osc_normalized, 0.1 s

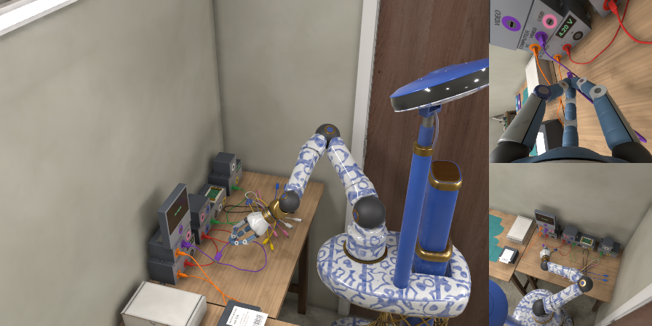R 530 104 967, 78 26 -58, -55 -16 -82, 0, tips 0 -4 148, 6 4 149, -6 4 149. Base. Camera 140 1453 2189, 20 -82 -54, -98 -21 -4

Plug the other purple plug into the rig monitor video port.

[-0.022, -0.016, -0.005, -0.008, 0.000, -0.101, 0.84, 0.000, 0.000, 0.000, 0.000, 0.000, 0.000, 0.000, 0.000, 0.000, 0.000, 0.000, 0.000]
